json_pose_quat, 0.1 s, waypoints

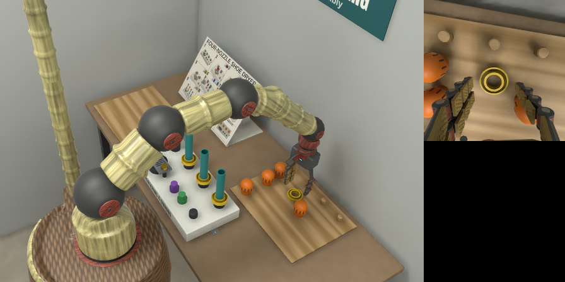R 745 191 825, -1 -1 -100, 42 -91 0, 69. Base. Camera 27 -809 2144, 25 68 -69, 95 -31 4
{"arm": {"position": [0.745, 0.191, 0.825], "rotation": [0.002, 0.976, 0.217, -0.005], "gripper": 0.069}, "base": [0.000, 0.000, 0.000]}

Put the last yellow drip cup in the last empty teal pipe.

{"arm": {"position": [0.744, 0.191, 0.807], "rotation": [0.003, 0.976, 0.219, -0.006]}, "base": [0.001, -0.001, 0.000]}
